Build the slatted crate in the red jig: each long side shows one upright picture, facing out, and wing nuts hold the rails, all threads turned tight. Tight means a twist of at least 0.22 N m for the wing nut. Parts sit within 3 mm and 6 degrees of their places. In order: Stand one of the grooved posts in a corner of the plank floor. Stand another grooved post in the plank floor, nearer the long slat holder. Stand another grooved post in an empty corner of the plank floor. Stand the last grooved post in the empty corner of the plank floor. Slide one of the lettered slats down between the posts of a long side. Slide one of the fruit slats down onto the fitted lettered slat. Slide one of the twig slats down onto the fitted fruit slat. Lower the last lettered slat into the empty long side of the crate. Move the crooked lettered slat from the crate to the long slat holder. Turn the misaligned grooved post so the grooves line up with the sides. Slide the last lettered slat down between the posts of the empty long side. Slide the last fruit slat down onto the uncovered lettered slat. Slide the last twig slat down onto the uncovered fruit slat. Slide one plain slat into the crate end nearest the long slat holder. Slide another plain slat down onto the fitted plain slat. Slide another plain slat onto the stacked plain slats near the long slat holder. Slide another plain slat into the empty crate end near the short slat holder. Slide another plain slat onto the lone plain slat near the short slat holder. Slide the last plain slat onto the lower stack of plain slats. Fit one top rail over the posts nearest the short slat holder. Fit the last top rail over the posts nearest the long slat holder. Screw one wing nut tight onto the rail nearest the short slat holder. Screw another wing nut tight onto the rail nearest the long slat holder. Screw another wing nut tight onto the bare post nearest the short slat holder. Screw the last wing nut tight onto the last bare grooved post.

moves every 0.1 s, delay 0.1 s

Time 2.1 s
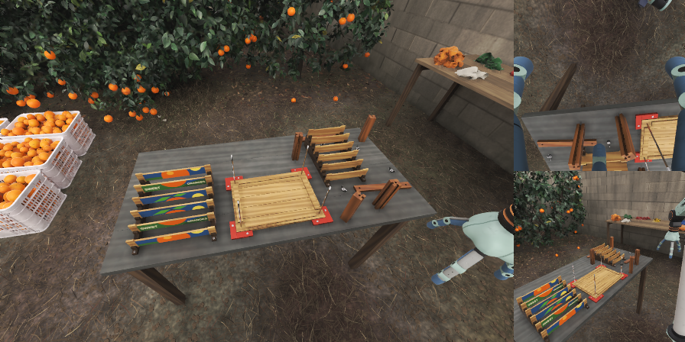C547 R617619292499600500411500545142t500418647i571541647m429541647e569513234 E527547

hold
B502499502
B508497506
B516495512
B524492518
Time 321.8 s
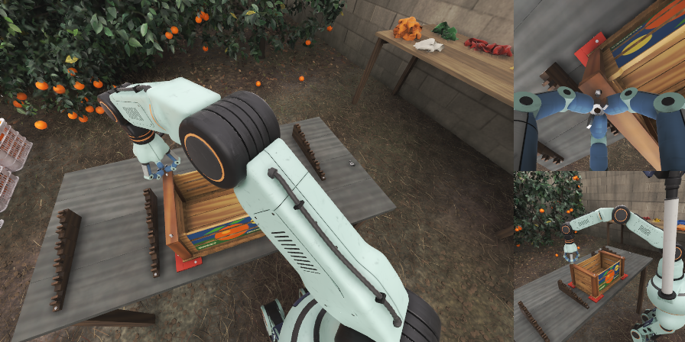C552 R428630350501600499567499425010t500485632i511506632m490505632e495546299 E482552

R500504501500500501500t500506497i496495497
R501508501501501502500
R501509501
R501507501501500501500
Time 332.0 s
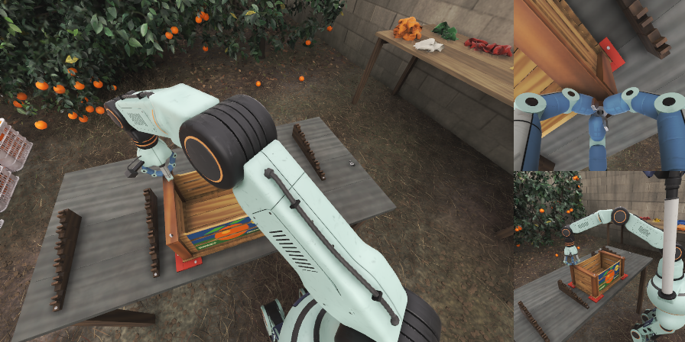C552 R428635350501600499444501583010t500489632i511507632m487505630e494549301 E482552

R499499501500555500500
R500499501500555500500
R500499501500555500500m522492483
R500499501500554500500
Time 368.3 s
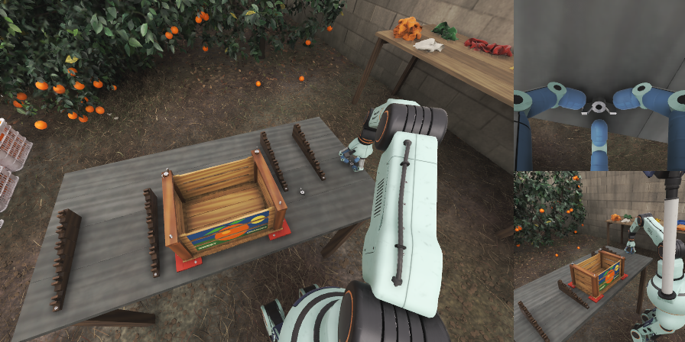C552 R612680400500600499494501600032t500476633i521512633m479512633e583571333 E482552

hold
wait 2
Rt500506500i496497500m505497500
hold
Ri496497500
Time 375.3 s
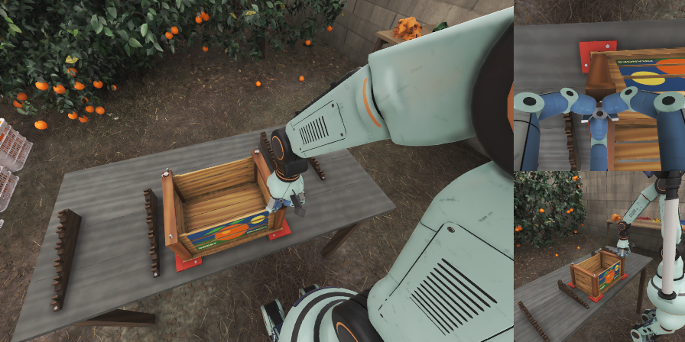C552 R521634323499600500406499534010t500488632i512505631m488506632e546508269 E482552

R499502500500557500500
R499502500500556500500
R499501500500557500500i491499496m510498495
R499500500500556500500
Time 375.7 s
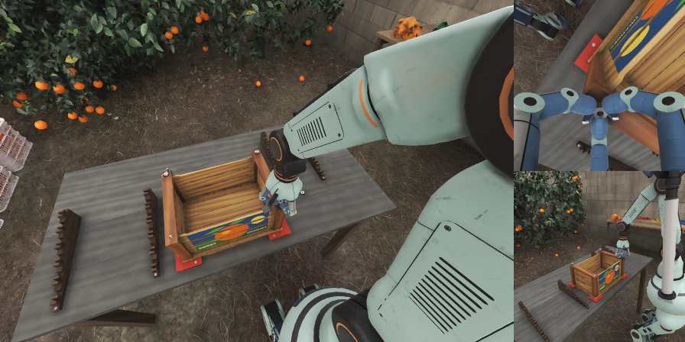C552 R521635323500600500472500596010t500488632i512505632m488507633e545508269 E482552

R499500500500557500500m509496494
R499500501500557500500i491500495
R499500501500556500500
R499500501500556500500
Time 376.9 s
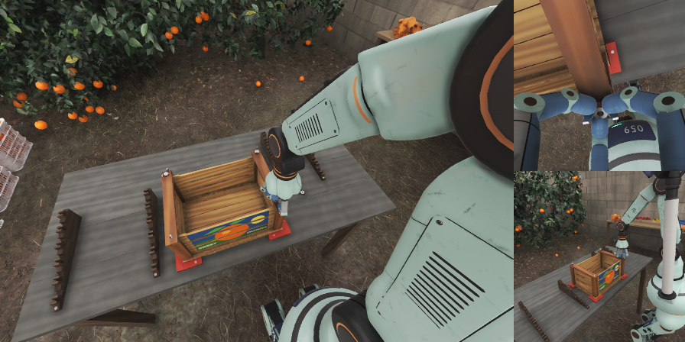C552 R521635324500600498578499437010t500488632i511505632m488508633e545509271 E482552

R501500500500533500500
R500500500500512499500
hold
R500500500500500500500
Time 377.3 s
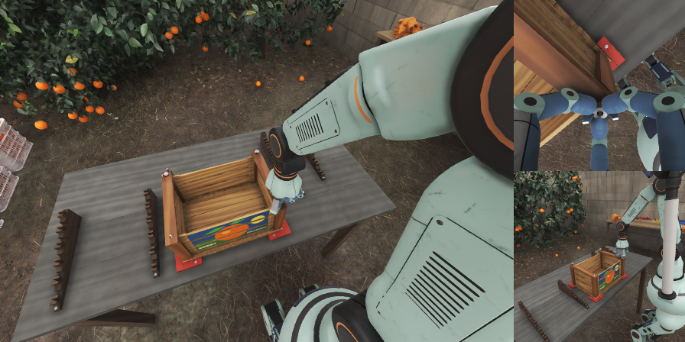C552 R521635324500600498556498417010t500488632i511505632m488507633e545509271 E482552

hold
hold
R500499499t500501500i494500497m507497496
R500499499501500500500i498500499m503499499
R500499499t500499500i501501500m499501500
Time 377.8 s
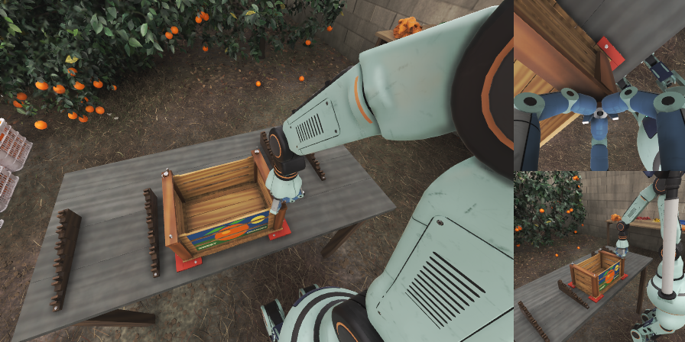C552 R521635324500600499556499417010t500488632i512505632m488507633e545509270 E482552

Rt500497500i502502500m497502500
Rt500495499i504503499m495503499
R500500499500496500500t500486500i511508500m489506500
R500500499500477500500t500488501i512510500m491505500
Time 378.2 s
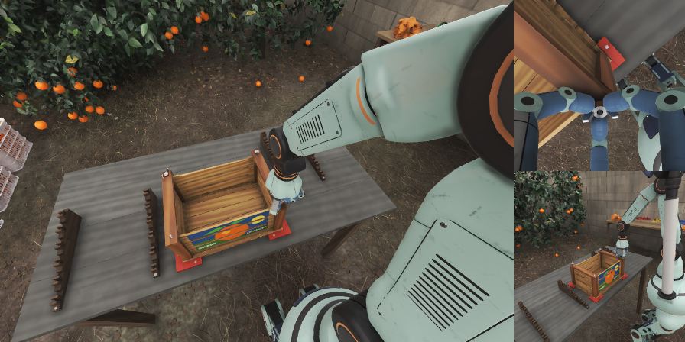C552 R521635324500600499557499418018t500484632i515506632m484509632e545509270 E482552

R500500500500457500500t500492500i510509500m494503500
R500500500500447500500t500498500i503503500
R500500500500445500500i499499501
R500500500500445500500
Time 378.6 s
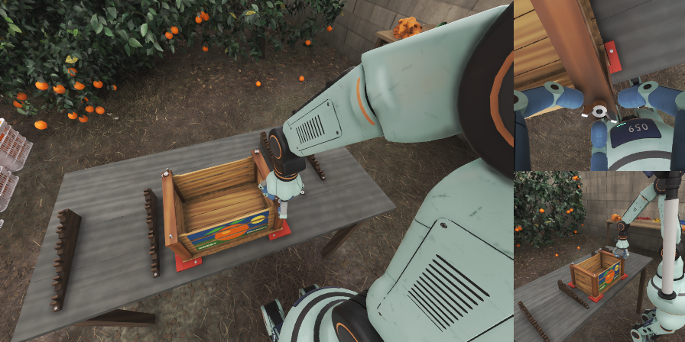C552 R521635324500600499591499458039t500474632i525515632m477513632e545509270 E482552

R500500500500445500500
R500500500500444500500
R500500500500444500500
R500500500500445500500
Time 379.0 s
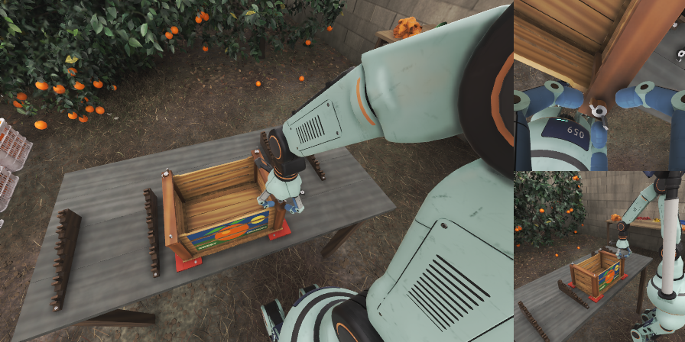C552 R521635324500600499592500539037t500474632i523513633m477513632e545509270 E482552

R500500500500445500500
R500500500499444500500
R500500500499444500500
R500500501500445500500
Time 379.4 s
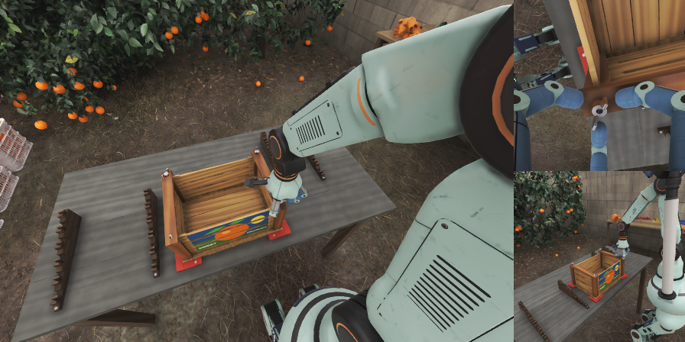C552 R521635324500600499523501597037t500474632i523513633m477513632e545509270 E482552

R500500500500444500500
R500500500500445500500
R500500500500445500500
R500500500500444500500
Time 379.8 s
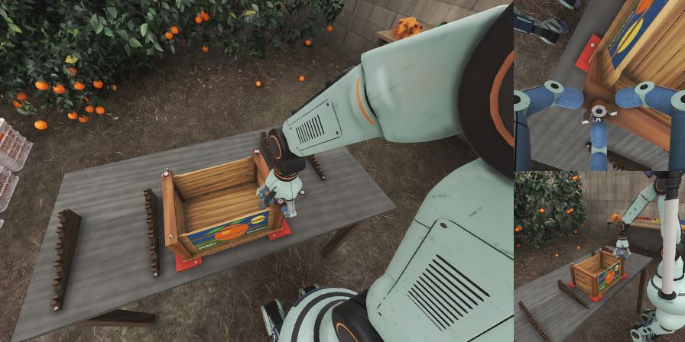C552 R521635324500600499453501588037t500474632i523513633m477513632e545509270 E482552

R500500500500445500500
R500500500500445500500
R500500500500445500500
R500500500500444500500
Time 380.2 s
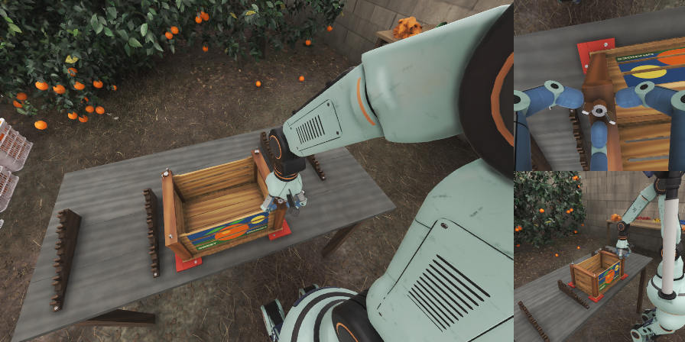C552 R521635324500600499401500515037t500474632i523513633m477513632e545509270 E482552

R500500500500444500500
R500500500500445500500
R500500500500445500500
R500500500500444500500
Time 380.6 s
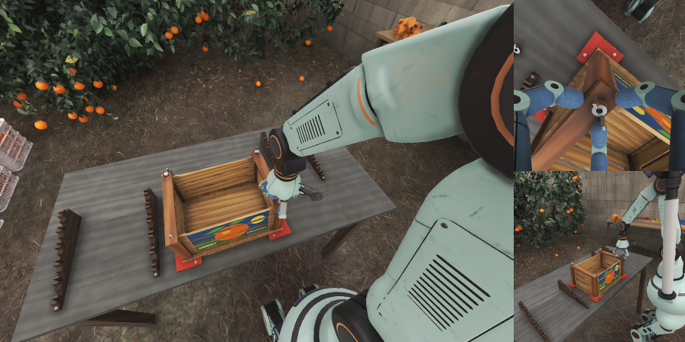C552 R521635324500600499423499437037t500474632i523513633m477513632e545509270 E482552

R500500500500448500500
R500500500500468500500
hold
hold
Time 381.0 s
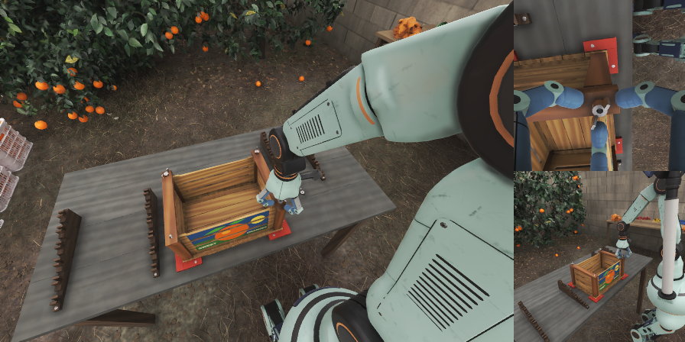C552 R521635324500600499471499404037t500474632i523513633m477513632e545509270 E482552

R500500500500500500500
hold
Rt500505500i495498500m504498500
hold
R500500499i495497500m504498500
Rt500503500i495497499m504498500
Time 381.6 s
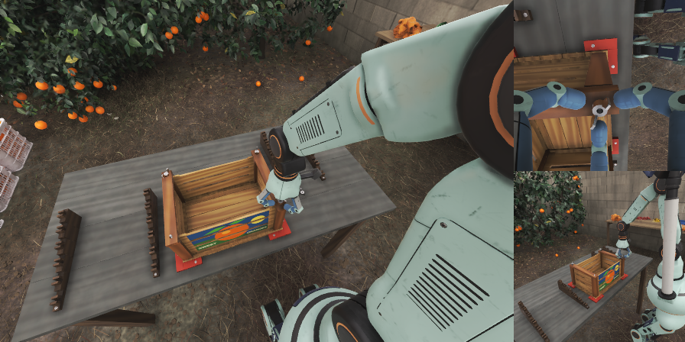C552 R521635324500600499472499404029t500478632i519512633m480511632e545509270 E482552

Rt500503500i495497500m504498500
Rt500503500i495497500m504498500
Rt500503500i496497500m504498500
Rt500504500i495497500m504498500
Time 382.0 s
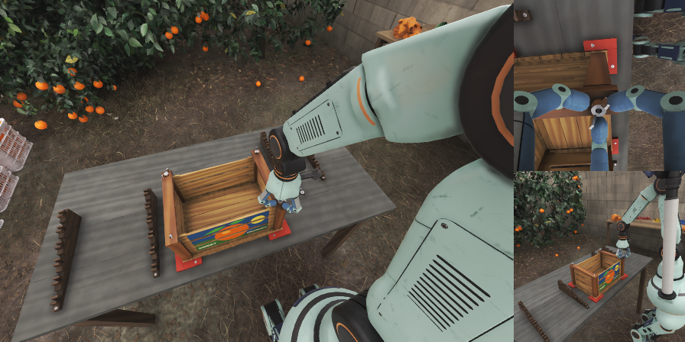C552 R521635323500600499472499404020t500481633i514508633m484509632e545509270 E482552

R500500500500503500500t500504500i495497500m504498500
R500500501500523500500t500504500i495497499m504497500
R500500501500544500500t500504500i500500499m504497500
R500500501500554500500t500499500m504496500
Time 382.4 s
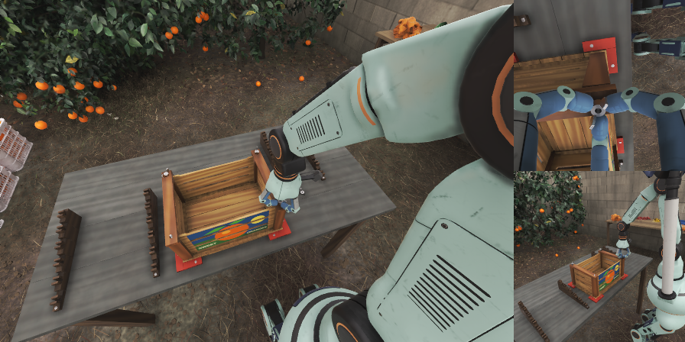C552 R521635323500600499451499413013t500485633i511506634m487509633e545509270 E482552

R500500501500555500500i500500499m505496499
R500500500500556500500m505495499
R501501500500555500500m505495498
R501501500500556500500m503496498
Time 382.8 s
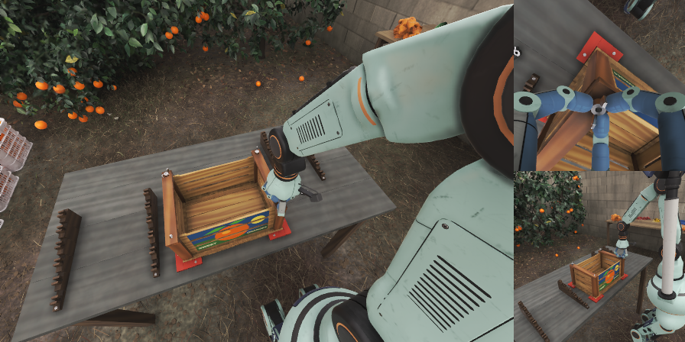C552 R521635324500600500403500477013t500483633i512507633m490508635e545509270 E482552

R501500499499556500500t500508495i490494492m511492490
R501500499499556500500t500516490i481489484m519487481
R501501499500556500500t500520485i476486476m525483472
R501500499500555500500
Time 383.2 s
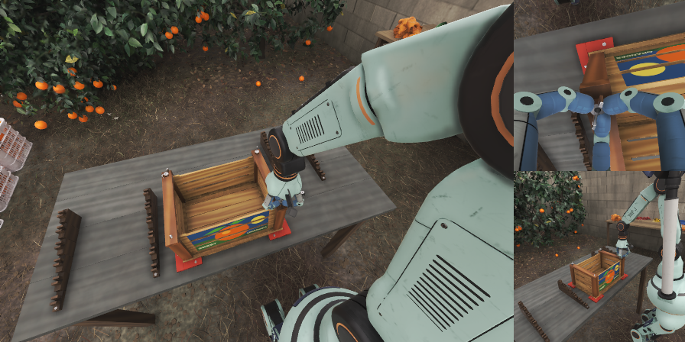C552 R521635324500600499412500548009t500486632i510506632m492508633e545509270 E482552

R501500498500556500500m523482473
R501500498500556500500
R500500498500556500500i476488477
R500500498499556500500
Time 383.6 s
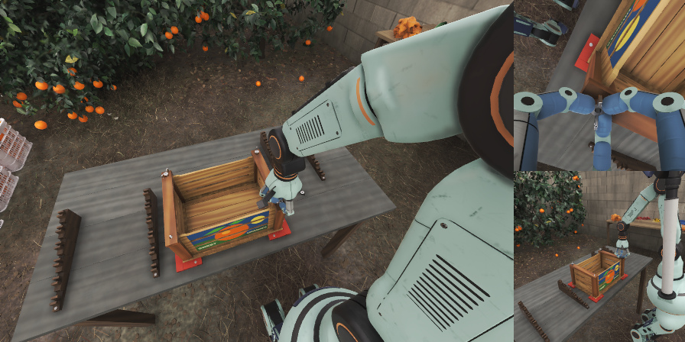C552 R521635324500600500486500599009t500486632i511506632m493509633e545509270 E482552

R500500498500555500500
R499500498500556500500
R499500498500556500500
R499500499500556500500
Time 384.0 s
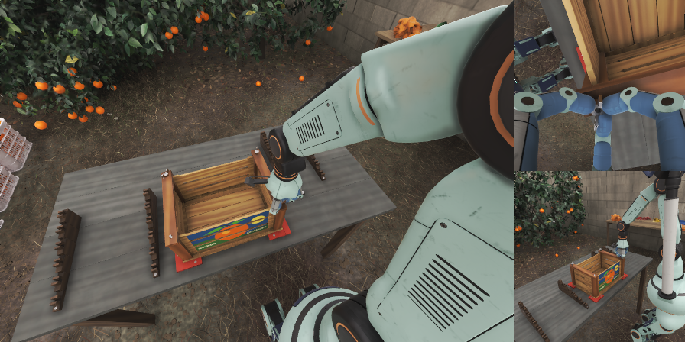C552 R521635324500600499556500583009t500486632i511506632m492509633e545509270 E482552

R498500499500555500500m522480473
R498500499500556500500
R498500499500556500500
R498500500500556500500
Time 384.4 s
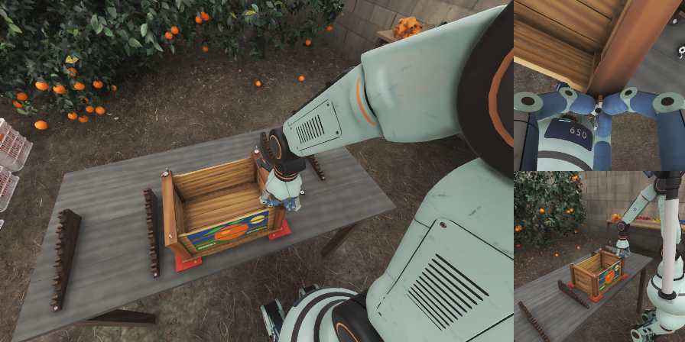C552 R521635323500600499599500515009t500486632i511506632m493509633e545509270 E482552

R498500500500555500500
R498500500500555500500
R499500501500552500500
R499500501500532500500i476489478
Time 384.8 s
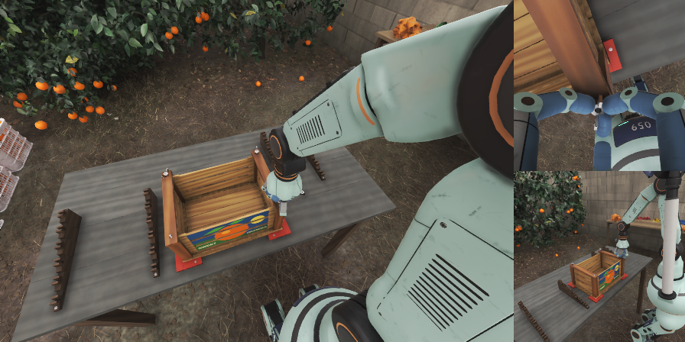C552 R521635323500600499571499430009t500486632i511506632m493509633e545509270 E482552

R499500501501512500500
hold
hold
Rt500514490i480491485m518483481
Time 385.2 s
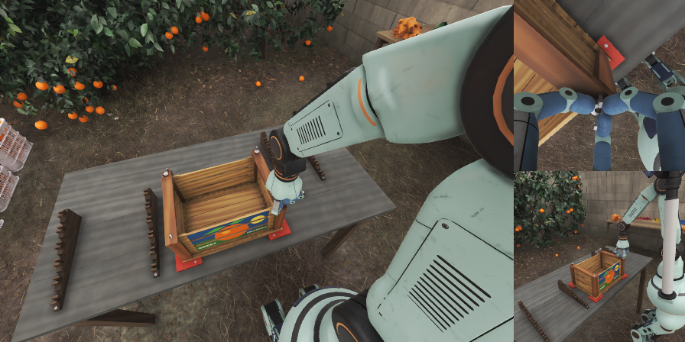C552 R521635323500600499556499417009t500486632i511506632m492509633e545509270 E482552

Rt500505497i492497496m507493495
Rt500499500i501500500m499500500
Rt500497500i503501500m497502500
Rt500495500i505502500m495502500
R499500501500496500500t500485502i512507500m484506499
